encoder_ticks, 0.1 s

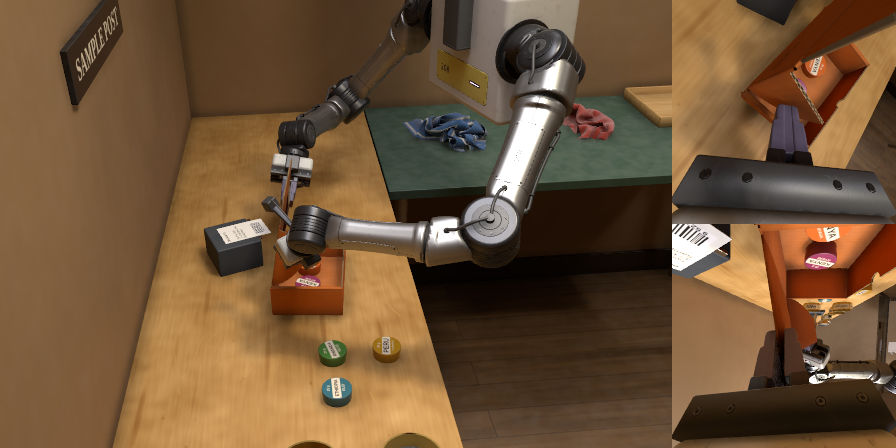R joints 21 36 -43 112 53 -46 -26, 482 -93 174, 43 69 -58, -89 42 -17, 6. L joints 47 36 -61 84 -85 65 -47, 542 127 167, -5 -68 -73, -97 -13 19, 0. Torso joints 470. Base. Camera 936 1308 985, -33 -79 -51, -92 39 -2
2284,2459,1561,3318,2646,1521,1750,6,2588,2457,1360,3005,1076,2789,1508,0,470,0,0,2048

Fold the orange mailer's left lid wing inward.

2233,2445,1560,3360,2477,1543,1768,0,2564,2474,1360,3026,1077,2775,1495,0,470,0,0,2048
